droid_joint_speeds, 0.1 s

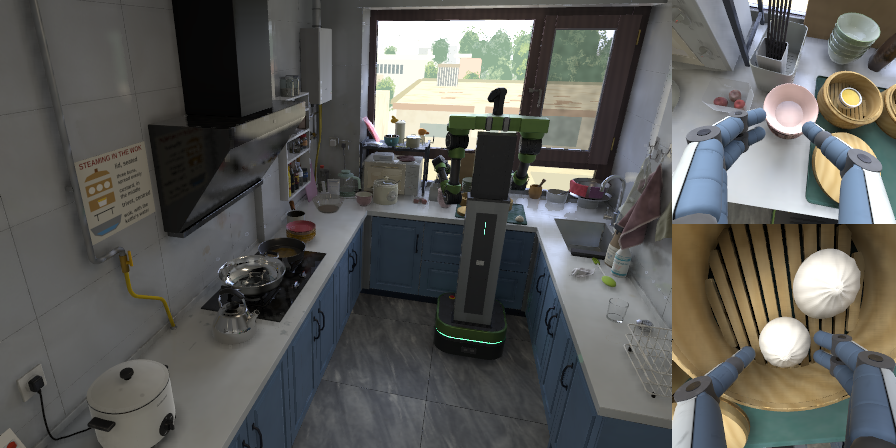R joints 0 28 60 40 -86 94, 633 -150 249, -3 1 -100, -11 -99 0, 64, tips 0 -41 146, 12 41 147, -12 40 147. L joints 23 -10 135 52 -94 73, 497 269 465, 69 4 -72, 7 -100 0, 40, tips 0 29 146, 12 -28 147, -12 -28 147. Torso joints 716. Base. Camera -2898 259 1437, 90 23 -38, 25 -97 0

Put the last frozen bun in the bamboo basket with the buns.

[0.01, -0.05, 0.59, 0.00, -0.41, 0.34, 0.48, 0.000, 0.000, 0.000, 0.000, 0.000, 0.000, 0.000, 0.000, 0.000, 0.00, 0.00, 0.00, 0.00, 0.00, 0.00, 0.68, 0.000, 0.000, 0.000, 0.000, 0.000, 0.000, 0.000, 0.000, 0.000, 0.000, 0.000, 0.000, 0.00]
